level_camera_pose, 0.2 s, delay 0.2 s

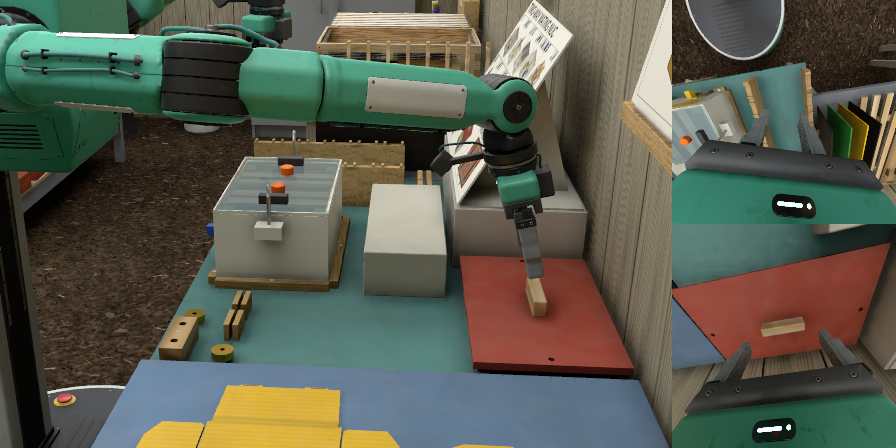R 260 459 1073, 25 97 -3, 9 1 100, 100. L -129 343 1643, 0 100 0, 41 0 91, 43. Base. Camera 1344, 0 36 93, 100 0 0
R565615518525597497509501600100 L468586661500600500541500591043 B500500500

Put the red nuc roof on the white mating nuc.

R568618517526597497509501600100
